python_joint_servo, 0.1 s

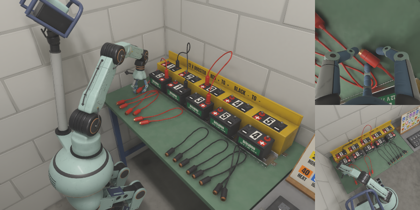R joints -29 34 78 -2 72 16, 435 261 20, -25 -6 -97, 94 23 -26, 49, tips 0 -33 146, 28 16 146, -28 16 146. Torso joints 126. Base. Camera -265 -962 949, 46 65 -61, 79 -61 -5
arm.servo_j([-0.502, 0.586, 1.361, -0.032, 1.265, 0.277])
arm.gripper.move(0.049)
arm.move_thumb(0.000, -0.033, 0.146)
arm.move_index(0.028, 0.016, 0.146)
arm.move_middle(-0.028, 0.016, 0.146)
torso.move(0.126)
base.move(0.000, 0.000, 0.000)

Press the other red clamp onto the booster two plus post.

arm.servo_j([-0.501, 0.587, 1.361, -0.032, 1.263, 0.276])
arm.gripper.move(0.047)
arm.move_thumb(0.000, -0.030, 0.146)
arm.move_index(0.026, 0.015, 0.146)
arm.move_middle(-0.026, 0.015, 0.146)
